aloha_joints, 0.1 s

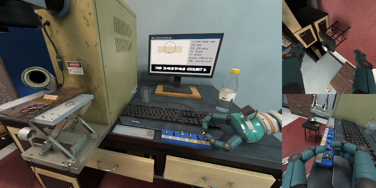R joints 49 94 -117 104 -121 -58 -109, 301 -386 796, 66 65 -36, 75 -60 28, 11, tips 0 -15 130, 12 11 129, -12 15 131. L joints -48 18 -7 98 -14 19 -10, 94 322 613, 82 -8 -57, -41 61 -68, 126, tips 0 75 145, 12 -74 147, -12 -74 147. Torso joints 470. Base. Head -34 23. Camera 184 -52 1056, 76 -52 -39, -57 -82 0
[-0.839, 0.307, -0.117, 1.711, -0.250, 0.336, -0.182, 1.00, 0.000, 0.075, 0.145, 0.012, -0.074, 0.147, -0.012, -0.074, 0.147, 0.862, 1.643, -2.039, 1.809, -2.107, -1.004, -1.905, 0.09, 0.000, -0.015, 0.130, 0.012, 0.011, 0.129, -0.012, 0.015, 0.131, 0.470, 0.000, 0.000, 0.000, -0.601, 0.400]

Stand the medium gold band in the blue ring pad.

[-0.838, 0.307, -0.117, 1.711, -0.250, 0.336, -0.182, 1.00, 0.000, 0.075, 0.145, 0.012, -0.074, 0.147, -0.012, -0.074, 0.147, 0.878, 1.674, -2.024, 1.886, -2.036, -0.889, -1.977, 0.00, 0.000, -0.012, 0.127, 0.012, 0.011, 0.129, -0.012, 0.009, 0.128, 0.470, 0.000, 0.000, 0.000, -0.601, 0.400]
